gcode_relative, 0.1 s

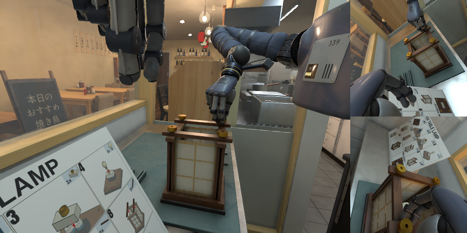R 358 -45 236, 0 0 -100, 64 77 0, 16, tips 11 30 124, 25 62 125, 6 61 125, -10 40 58, -21 40 52. L 521 370 384, 0 0 -100, 0 100 0, 20, tips 15 -29 124, 24 -65 125, 6 -64 125, -10 -40 66, -21 -39 60. Base. Camera 482 520 380, 4 -97 -24, -100 -5 2

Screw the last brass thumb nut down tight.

T1 G91 G1 X-0.6 Y0.4 Z0.0 A0.1 B0.0 C-2.8 S0.3
T2 G91 G1 X0.0 Y0.0 Z0.0 A0.0 B0.0 C0.0 S20.4
